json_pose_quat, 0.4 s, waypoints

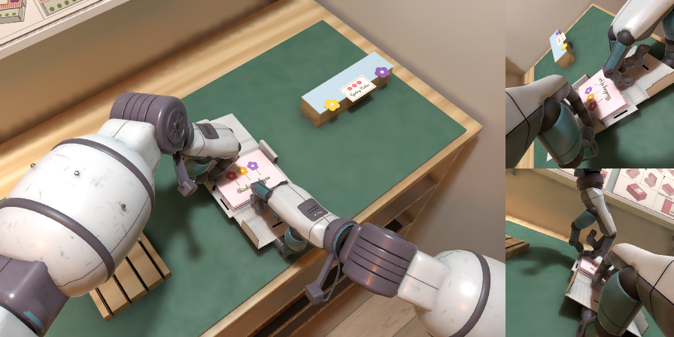R 579 -36 827, 41 18 -89, 91 -14 39, 26, tips 24 26 133, 25 90 135, 9 54 93. L 716 0 857, 15 17 -97, -3 99 17, 0, tips 24 -44 133, 27 -68 136, 9 -55 79. Base. Camera 301 190 1579, 44 -31 -84, -61 -79 -2
{"right": {"position": [0.579, -0.036, 0.827], "rotation": [0.072, 0.720, 0.654, 0.220], "gripper": 0.026, "thumb": [0.024, 0.026, 0.133], "index": [0.025, 0.090, 0.135], "middle": [0.009, 0.054, 0.093]}, "left": {"position": [0.716, 0.000, 0.857], "rotation": [0.078, -0.006, 0.993, 0.086], "gripper": 0.000, "thumb": [0.024, -0.044, 0.133], "index": [0.027, -0.068, 0.136], "middle": [0.009, -0.055, 0.079]}, "base": [0.000, 0.000, 0.000]}

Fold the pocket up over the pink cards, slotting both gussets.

{"right": {"position": [0.580, -0.037, 0.828], "rotation": [0.066, 0.719, 0.658, 0.213], "index": [0.024, 0.091, 0.135], "middle": [0.009, 0.055, 0.093]}, "left": {"position": [0.716, 0.004, 0.846], "rotation": [0.075, -0.009, 0.996, 0.045], "thumb": [0.025, -0.055, 0.127], "index": [0.029, -0.056, 0.129], "middle": [0.009, -0.056, 0.079]}}
